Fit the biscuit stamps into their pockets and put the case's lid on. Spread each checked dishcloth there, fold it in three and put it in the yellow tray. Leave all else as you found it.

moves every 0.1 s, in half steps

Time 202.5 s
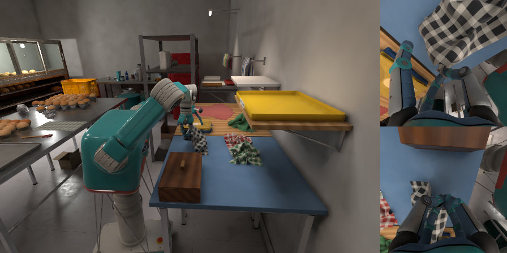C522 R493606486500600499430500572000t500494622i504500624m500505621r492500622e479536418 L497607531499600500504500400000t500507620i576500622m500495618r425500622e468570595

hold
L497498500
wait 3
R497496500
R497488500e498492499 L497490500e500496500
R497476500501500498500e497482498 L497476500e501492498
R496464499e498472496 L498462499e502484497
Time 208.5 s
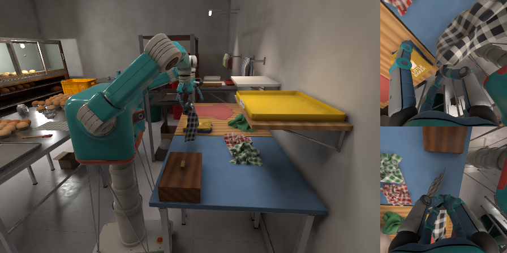C522 R494566486500600500430500572000t500494622i504500624m500505621r492500622e478500417 L497567531499600500504500400000t500507620i576500622m500495618r425500622e468540591

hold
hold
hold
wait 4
R506498499500500497500 L507498500500502497500
R517498498499502494500 L516498502500502493500e497490500
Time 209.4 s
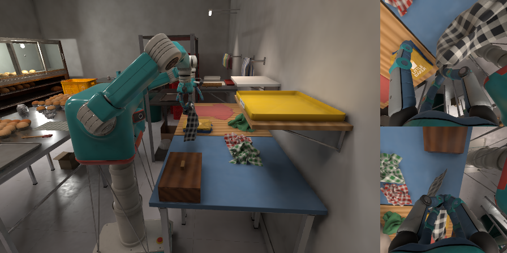C522 R494566486501600500430501572000t500494622i504500624m500505621r492500622e478500417 L498567531500600500503500400000t500507620i576500622m500495618r425500622e468540591

R528500499499502492500 L528500503500504490500e493480502
R537502498500502490500 L538500503500506490500e496480499
R540502497500504490500 L542502504498506489500e496482499
R541500496500504487500 L542502504500504487500e497490500
R540500497500504487500 L541500506500504487500
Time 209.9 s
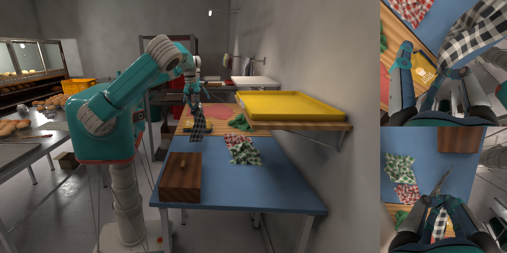C522 R505567485510599499433508574000t500494622i504500624m500505621r492500622e478501418 L509568532510600500499500400000t500507620i576500622m500495618r425500622e467536591

R538502499500504487500 L541500506500506487500
R540502497500502487500 L542502504500506487500
R540502497500502487500 L542502504500504487500
R540502497498504489500 L540500503500504487500
R540502497498504489500 L540500503500506487500
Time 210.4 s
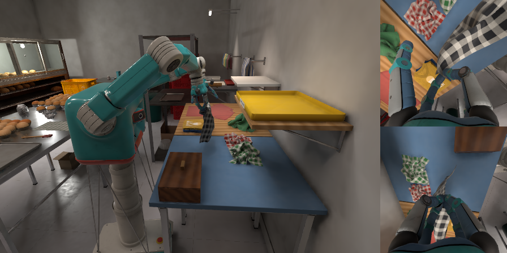C522 R516569485521598498436515576000t500494622i504500624m500505621r492500622e479503420 L521569533521598499494500400000t500507620i576500622m500496618r425500622e468538590

R540500497500504487500 L541502506500506487500
R540500497500502487500 L539502505500504487500
R531500499500502490500 L532500504498504489500
R521500499500502493500 L522498501499504492500m500528473
L510498500m500527474
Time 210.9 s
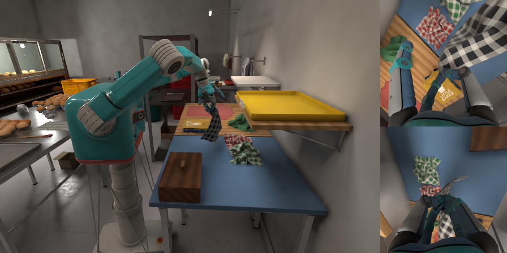C522 R526569484530595497440522577000t500495622i504500624m500505621r492500622e480504421 L531570534531595497490500401000t500507620i576500622m500497617r425500622e469539589

R500496500 L500498500501500498500
L497496500
hold
hold
hold
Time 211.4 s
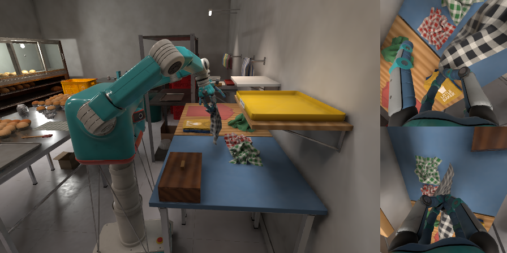C522 R527569484531595497440522577000t500495622i504500624m500505621r492500622e480504421 L532570535531595497490500400000t500507620i576500622m500497617r425500622e470539589

hold
hold
hold
hold
hold
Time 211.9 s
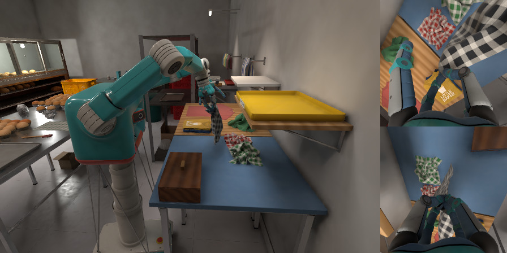C522 R526569484531595497440522577000t500495622i504500624m500505621r492500622e480504421 L532570535531595497490500400000t500507620i576500622m500497617r425500622e470539589

hold
hold
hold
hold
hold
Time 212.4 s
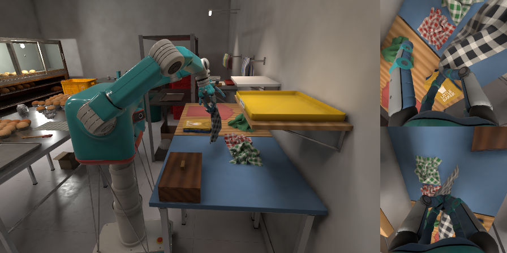C522 R526569484531595497440522577000t500495622i504500624m500505621r492500622e480504421 L531570535531595497490500400000t500507620i576500622m500497617r425500622e470539589

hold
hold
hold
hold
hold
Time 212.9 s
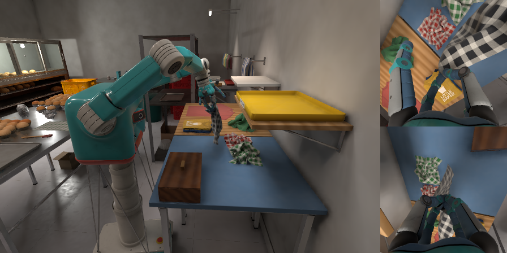C522 R526569484531595497440522577000t500495622i504500624m500505621r492500622e480504421 L531570535531595497490500400000t500507620i576500622m500497617r425500622e470539589

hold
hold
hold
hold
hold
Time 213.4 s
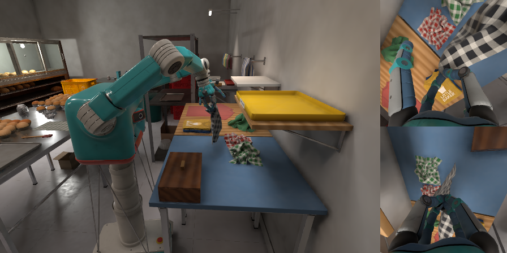C522 R526569484531595497440522577000t500495622i504500624m500505621r492500622e480504421 L531570535531595497490500400000t500507620i576500622m500497617r425500622e470539589

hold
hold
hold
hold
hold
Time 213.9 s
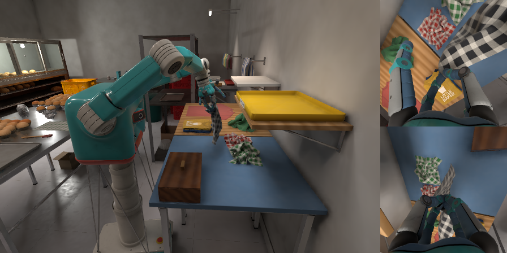C522 R526569484531595497440522577000t500495622i504500624m500505621r492500622e480504421 L531570535531595497490500400000t500507620i576500622m500497617r425500622e470539589

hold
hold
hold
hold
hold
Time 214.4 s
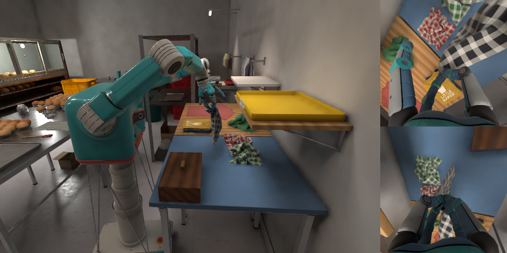C522 R526569484531595497440522577000t500495622i504500624m500505621r492500622e480504421 L531570535531595497490500400000t500507620i576500622m500497617r425500622e470539589

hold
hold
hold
R504500498 L506500499
R512504494 L514504501
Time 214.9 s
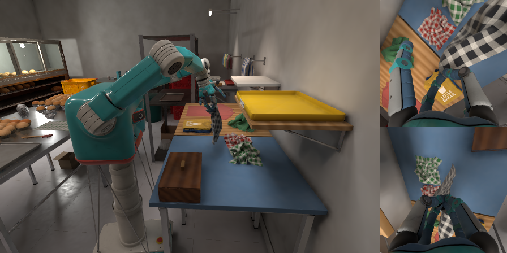C522 R527570484531595497440522577000t500495622i504500624m500505621r492500622e480505421 L533570534531595497490500401000t500507620i576500622m500497617r425500622e470539589

R522508491500500497500 L523508503500500497500
R528510489499500494500 L528510503
R526516489 L526514505500500497500
R520522490500500497500 L522518504
R513526492500500500500 L515524504500500500500
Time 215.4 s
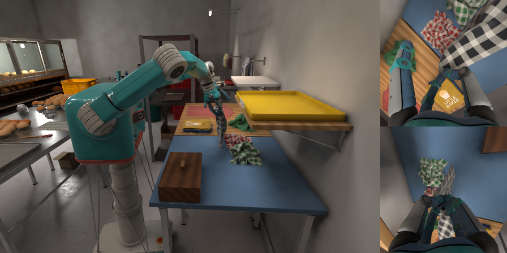C522 R534575481533594496441524577000t500495622i504500624m500505621r492500622e483508421 L540575536533594497490500400000t500507620i576500622m500497617r425500622e472542586

R504532498502500504500 L506530502500500503500
R494532501501500506500 L494532501501500506500
R487530500501500506500 L487530500501500506500
R482528501501500506500 L480528500501500506500
R477526500501500506500 L476526502499500504500
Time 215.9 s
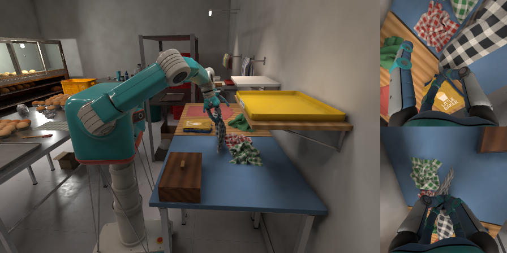C522 R532584481528596497440520577000t500495622i504500624m500505621r492500622e485512421 L537584536528596497490500400000t500507620i576500622m500497617r425500622e472546587

R473524502499500504500 L473524502499500504500
R473522502499500504500 L472522504501500506500
R470522503 L470522503
R472522501502500504500 L472522501500500503500
R470522503501500506500 L470520503501500506500
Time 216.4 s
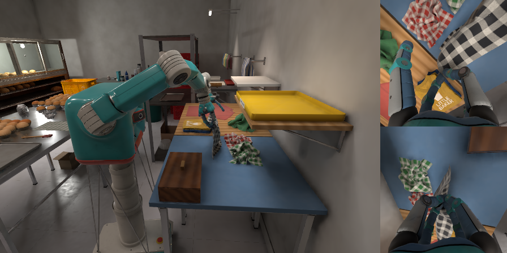C522 R525591482524597498439517577000t500495622i504500624m500505621r492500622e486513421 L530591537525597497490500400000t500507620i576500622m500497617r425500622e469549591

R470522503 L472520504
R470522503499500504500 L472522504499500504500
R472520501501500506500 L470522503499500504500
R472520501 L472522501501500506500
R473520502500500503500 L472520501
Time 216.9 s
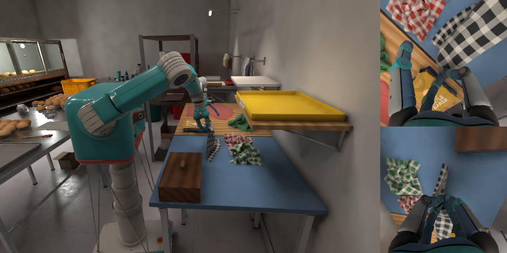C522 R517598483520598498438515577000t500495622i504500624m500505621r492500622e486514421 L523598537520598498490500400000t500507620i576500622m500497617r425500622e467552594

R472522504499500504500 L470520503502502504500
R470522503501500506500 L470522503501502506500
R472522501 L470522503499500504500
R472522501500500503500 L472522504499500504500
R470522503499500504500 L472520504501500506500
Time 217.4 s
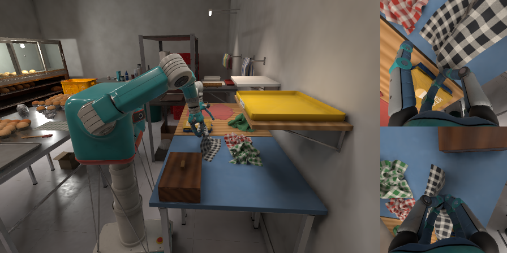C522 R509605484517599498437512577000t500495622i504500624m500505621r492500622e487516423 L515605538516599498490500401000t500507620i576500622m500497617r425500622e464554597

R470522503501500506500 L472520501
R472520501 L472522501500500503500
R472520501500500503500 L470522503499500504500
R472522504499500504500 L470522503501500506500
R472522504501500506500 L470522503
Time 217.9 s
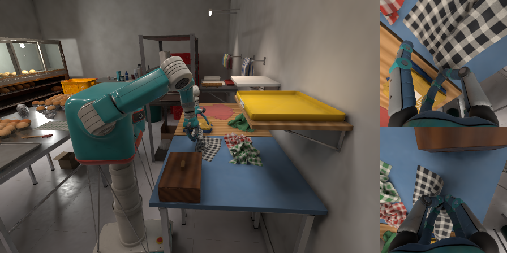C522 R502612484512599498437509577000t500495622i504500624m500505621r492500622e487518425 L508612539512599498490500401000t500507620i576500622m500497617r425500622e461557600

R472522501501500506500 L473520502500500503500
R472520501 L470520503501500506500
R469520501500502503500 L469520504501500506500
R468518503501500506500 L469518504
R469518501501500506500 L468518503501500506500
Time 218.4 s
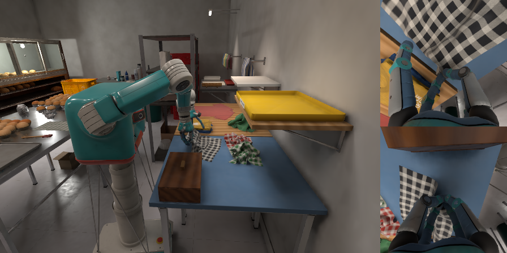C522 R494618485508600499437506577000t500495622i504500624m500505621r492500622e487520428 L500618540508600499490500401000t500507620i576500622m500498617r425500622e458560602

R468516503501500506500 L468516503501500506500
R468516503 L468516503501500506500
R466514502499500504500 L468514503e491502506
R467512500501500506500 L468514503499500504500e490500507
R466512502501500506500 L466514505501500506500
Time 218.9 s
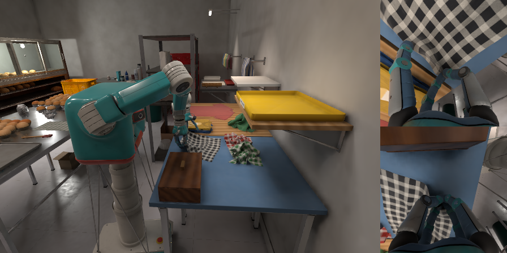C522 R485623486503600500437502577000t500495622i504500624m500505621r492500622e487522430 L491623541503600499490499401000t500507620i576500622m500498617r425500622e455561604

R468514503499500504500 L465514503501500506500
R468514503499500504500 L466514505501500506500
R473510502502500504500 L473510502
R480506500 L482506501500500503500
R488502499 L489502502
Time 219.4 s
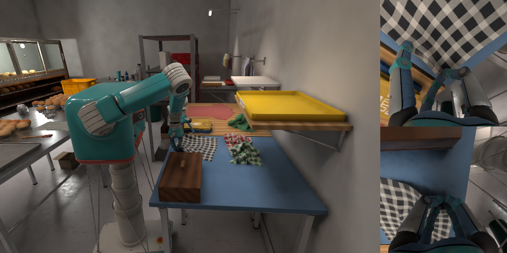C522 R478626486500600500437500577000t500495622i504500624m500505621r492500622e487524433 L484626542500600500490500401000t500507620i576500622m500498617r425500622e453562606

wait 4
R500498500
hold
R500498500
hold
hold
R496500499 L497500500
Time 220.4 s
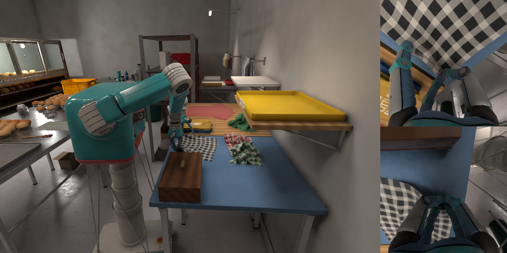C522 R478626486500600500437500577000t500495622i504500624m500505621r492500622e487524433 L484626542500600500490500401000t500507620i576500622m500498617r425500622e452562606

R494502498500498500500 L495502504
R490506497499496502500 L494506508
R487510498499496502500 L493508510
R487510498500496500500 L490510510501500498500
R487510498500496500500 L490510510
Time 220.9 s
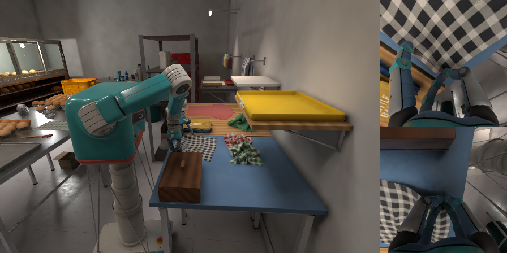C522 R476629486500600500434500575000t500495622i504500624m500505621r492500622e487525434 L482629544500600500490500401000t500507620i576500622m500498617r425500622e450563607

R488510496500496500500 L491510508
R488512496500494500500 L493510510
R488512496 L493510510
R488510496500496500500 L493510510
R491508496 L496508509
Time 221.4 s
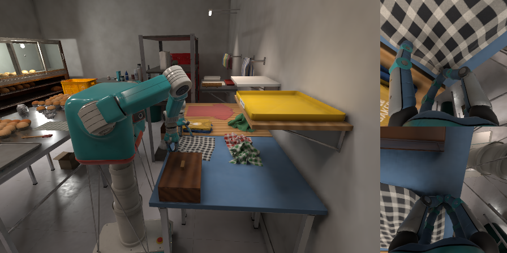C522 R473633485500600500431500572000t500495622i504500624m500505621r491500622e486527436 L481633546500600500490500401000t500507620i576500622m500498617r425500622e448564609

R495506496498498499500 L497506508
R497502498
hold
Rr538500462
hold
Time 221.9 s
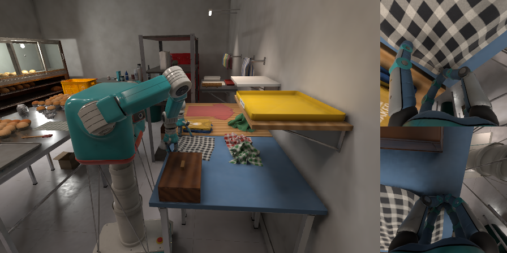C522 R472633485500600499430500572000t500495621i504500624m500505621r492500624e486527437 L480633547500600500490500401000t500507620i576500622m500498617r425500622e447564609

Rr538500461
Rt500526478
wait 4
Rt500525479i461500459m500468467r537500463 Lt500479483i501500500m500526476r499500500
Rt500513489i475500476m500480482r525500478 Lt500489491i507500496m500514488r493500497
Rt500492499i502500494m500505498r500500495 Lt500507501i512500493m500491502r486500492
Rt500481501i520500499m500520502r484500500 Lt500518503i516500489m500477505r484500490
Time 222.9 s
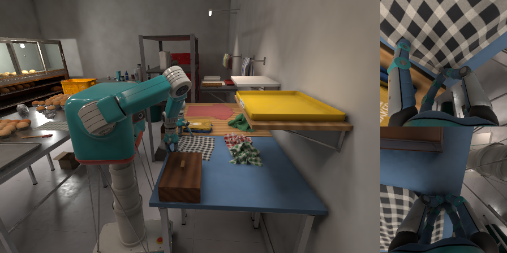C522 R472633485500600499430500572000t500494620i506500623m500505620r492500621e486527437 L480633547500600500490500401000t500509620i581500619m500497617r418500619e447564609

Rt500478503i520500500m500523503r480500502 Lt500518503i513500491m500475506r487500491
Ri516500502m500517504 Li509500493m500482504r491500493
Rt500494501r493500501 Lt500504501i505500496m500493502
Rt500500501r499500500
Rt500501500 Lt500499500i502500499
hold
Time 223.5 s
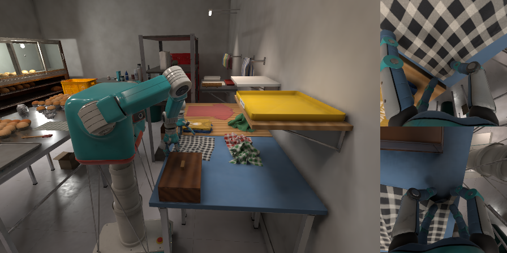C522 R472633485500600499430500572039t500474623i526500623m500526624r474500623e486527437 L480633547500600500490500401039t500526623i596500608m500474623r404500609e447564609

hold
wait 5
R498494499 L498494499
R498480499 L500482500
R501466498502498501500 L504466501
R512452497502494501500 L516454499
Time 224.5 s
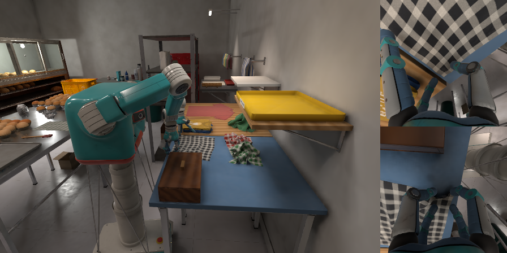C522 R473628484499600500430500571039t500474623i526500623m500526624r474500623e486525435 L481629547500600500490500401039t500526623i596500609m500474623r404500609e447562609

R526446492501490498500 L530450497
R536448489500484500500 L542454497
R544450488500482500500 L549458495
R547452488500482500500 L554458495
R545454487500480500500 L554460495
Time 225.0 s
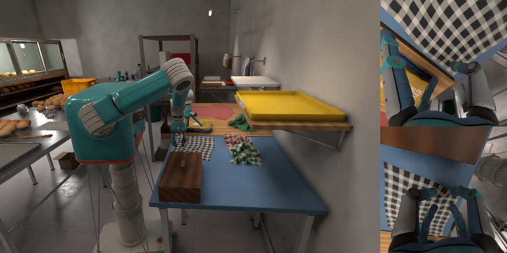C522 R484615481500600500420500559039t500474623i526500623m500526624r474500623e488519424 L494617546500600500490500401039t500526623i596500609m500474623r404500609e453558606

R546454489500480500500 L552460497
R546454489500482500500 L552460497
R547454488500482500500 L554460495
R545456487500480500500 L552464494
R545462487500474500500 L550470493
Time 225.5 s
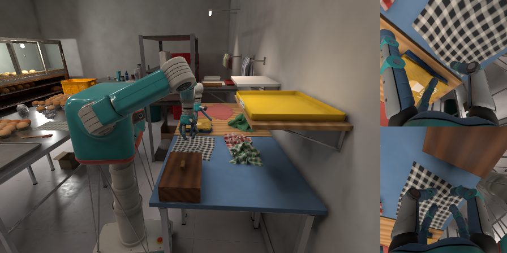C522 R497603478500600500410500543039t500474623i526500623m500526624r474500623e490518414 L509607545500600500490500401039t500526623i596500609m500474623r404500609e461555600

R545468487500470500500 L546474492
R546474485500470500500 L544478491
R546476485500468500500 L544482491
R546476485500468500500 L546482489
R546476485500468500500 L544482491
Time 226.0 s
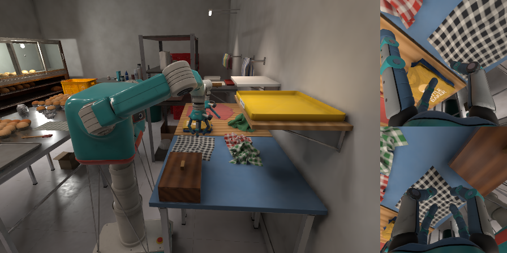C522 R511597474500600500401500515039t500474623i526500623m500526624r474500623e491520408 L522602542500600500490500401039t500526623i596500609m500474623r404500609e468554592

R546478485500468500500 L543482490
R544478485501470498500 L540484490
R536482489501476498500 L533486493
R522486494500484500500 L521490496
R510492497 L510492497
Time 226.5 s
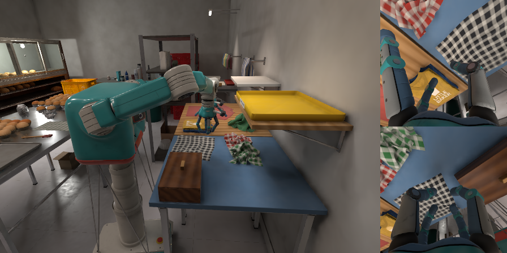C522 R521593471500600500400500493039t500474623i526500623m500526624r474500623e493523406 L531599540500600500490500401039t500526623i596500609m500474623r404500609e474552585

hold
hold
hold
Rt500497501i506500502m500503501r494500502 L497498500
Rt500484504i525500504m500516503r475500504
Rt500468504i549500498m500533503r451500498
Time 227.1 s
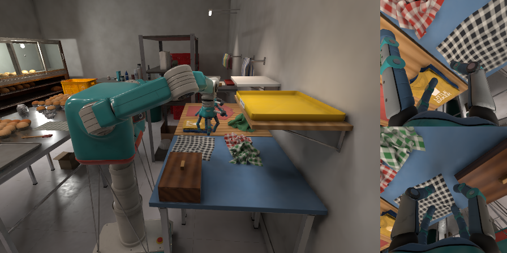C522 R521593471500600500400500493058t500464626i540500627m500535626r459500627e493523406 L531599540500600500490500401039t500526623i596500609m500474623r404500609e474552585

Rt500462499i554500489m500540499r446500489
Rt500473496i540500486m500531496r460500486
Rt500483496
Ri511500493r489500493
Ri508500494m500503499r492500494
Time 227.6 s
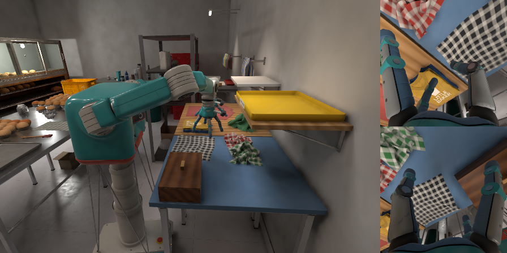C522 R521593471500600500400500493126t500427623i590500613m500571624r409500613e493523406 L531599540500600500490500401039t500526623i596500609m500474623r404500609e474552585

Rt500502500i507500494m500499500r493500495 Lt500498500m500502500
R497498500500496500500t500511500i505500496m500490500 L498498499t500496499m500506498
R499500502500492500500t500512500m500489500 L498500499t500499500m500501500
R499504504500486500500t500510499m500490499 L501504498
R501508506500480500500t500507499m500490499 L501508498
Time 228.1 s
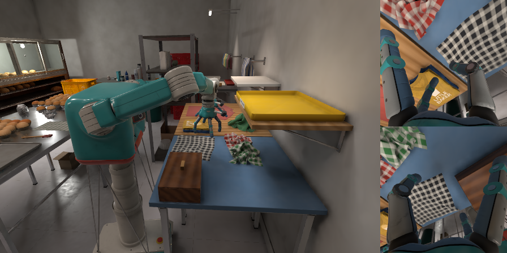C522 R521594471500600500401500485105t500440623i596500608m500559623r404500609e493524406 L531600540500600500490500401035t500524623i596500609m500476623r404500609e474553585

R501508506500478500500t500506500m500489500 L500510497
R499508504501478498500t500506500m500488500 L501508496
R499508504501478498500t500506500m500488500 L501506496
R501508506500476500500t500507500m500488500 L501508498
R501508506500476500500t500507500m500488500 L501508498
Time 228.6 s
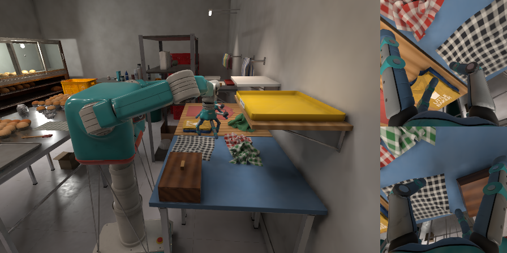C522 R521597473500600500407500464078t500450623i596500608m500542623r404500609e494527407 L532603539500600500490500401035t500524623i596500609m500476623r404500609e475554584

R501510506500478500500t500508500m500488500 L501508498
R499508504500478500500t500508500m500488500 L500508497
R499508504500478500500t500509500m500488500 L500508497
R501508506500478500500t500512500m500494500 L500508497
R501508506500478500500t500512500m500495500 L501508496
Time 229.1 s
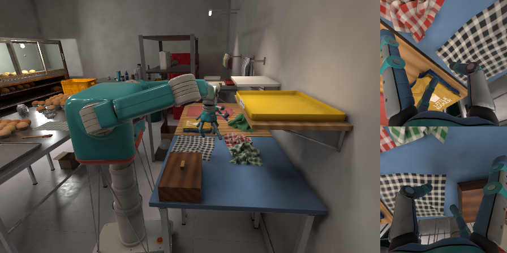C522 R522600474500600500416500445048t500465623i596500608m500527623r404500609e495530409 L533606539500600500490500401035t500524623i596500609m500476623r404500609e475556583

R501508506500478500500t500513500 L501508496
R501508506500478500500t500505499i499500501m500489497r501500501 L501508498500502500500
R501508506501478498500t500499500i499500500m500499500r500500499 L501508498
R499508504501478498500t500502500i500500499m500501500r500500499 L500508497
R499508504500478500500i501500499r499500499 L500508497
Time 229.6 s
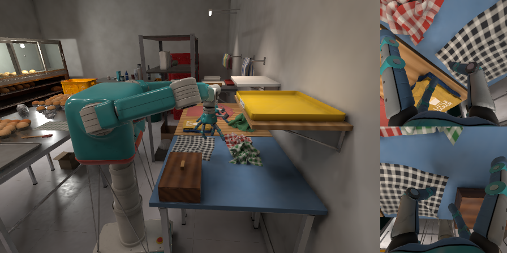C522 R523603476500600500430500429036t500473623i595500609m500523623r405500609e496533410 L533609538500600500489500401035t500524623i596500609m500476623r404500609e476557582

R500508507500478500500i501500500 L501508498
R501508506500478500500 L501508498
R500508503500478500500 L500508497
R500508503500478500500 L501508496
R499510504502478501500 L500508497
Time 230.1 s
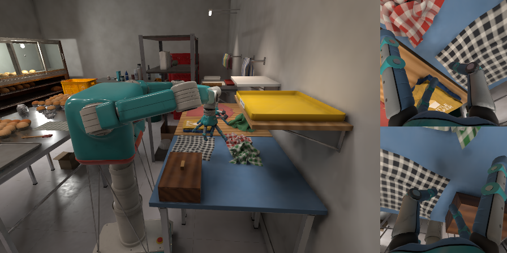C522 R523606477500600500447500415035t500475623i596500609m500524623r403500608e496536412 L534612537500600500489500401035t500524623i596500609m500476623r404500609e476559581

R499512504502478501500 L500510497
R501518506500478500500 L501514498
R501532506500478500500 L502522497500502500500
R501548506500480500500 L504532495
R501556506501480498500 L503536492500502500500
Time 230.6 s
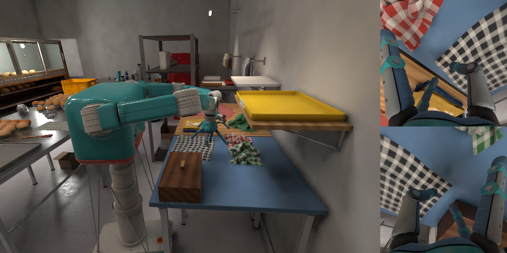C522 R524616479499600500465500406035t500476623i596500609m500524623r403500608e497542414 L535619536500600500488500401035t500524623i596500609m500476623r404500609e477562580

R502558504501480498500 L502538494
R500548503500484500500 L502532497
R500536503500488500500 L500524497500502500500
R499520502 L498510499
R497506500500498500500 L498502499
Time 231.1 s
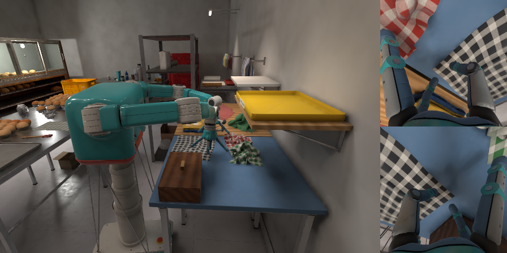C522 R524626479499600500476500403035t500476623i596500609m500524623r403500608e497550416 L536626536500600500487500401035t500524623i596500609m500476623r404500609e477566578

hold
hold
R499504502 L498504499
R498512503501500498500 L497512498
R496522505 L496522499
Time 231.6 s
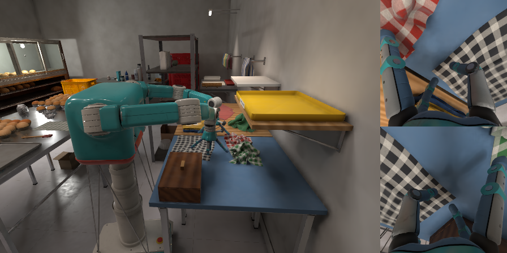C522 R524629480500600501476501403035t500476623i596500609m500524623r403500608e497551416 L536629535500600500487500401035t500524623i596500609m500476623r404500609e477567577

R496528505 L496528499
R496524505498500499500 L497524498500500497500
R495516504 L497516498
R496506502 L497506500
hold
